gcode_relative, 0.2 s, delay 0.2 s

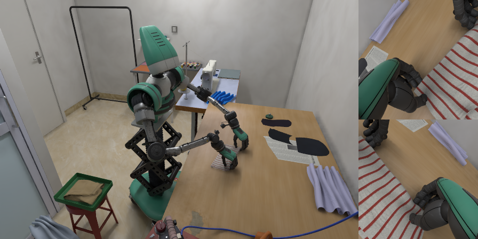R 539 -144 816, 1 0 -100, 99 15 1, 20, tips 15 29 125, 21 64 125, 4 64 125, -12 64 122, -28 67 109. L 576 46 816, 0 0 -100, -89 46 0, 23, tips 15 -28 124, 21 -67 125, 4 -65 125, -13 -65 122, -28 -67 109. Base. Camera 616 -1192 1731, -30 81 -51, 94 34 -1

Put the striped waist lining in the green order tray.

T1 G91 G1 X-2.9 Y-0.2 Z-0.3 A0.0 B0.0 C0.0 S5.2
T1 M100 (thumb) 0.0 1.4 0.3
T1 M100 (index) 0.0 -3.6 0.1
T1 M100 (middle) 0.0 -3.8 0.1
T1 M100 (ring) 0.0 -3.9 0.1
T1 M100 (little) -0.1 -4.2 0.0
T2 G91 G1 X-2.3 Y1.5 Z0.0 A0.0 B0.0 C0.0 S12.7
T2 M100 (thumb) 0.1 -3.1 -0.1
T2 M100 (index) 0.0 2.6 0.0
T2 M100 (middle) 0.0 2.6 0.0
T2 M100 (ring) 0.0 3.2 0.0
T2 M100 (little) 0.0 3.7 0.0
